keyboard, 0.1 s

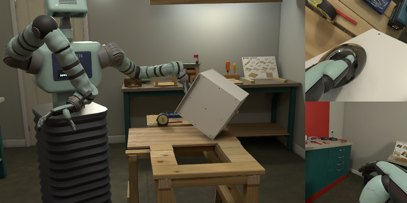R -348 308 1059, 4 74 -67, -95 -19 -26, 81, tips 13 -19 99, 18 97 99, 3 98 101. L 260 315 1770, 93 36 -4, 35 -92 -18, 0, tips 50 -83 65, 18 -50 73, 4 -51 69. Base. Camera 1337, -1 20 98, 100 3 0

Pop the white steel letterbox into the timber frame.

L> d1 r8 i1 q1 j2 thumb 2 1 0 middle 0 0 -1
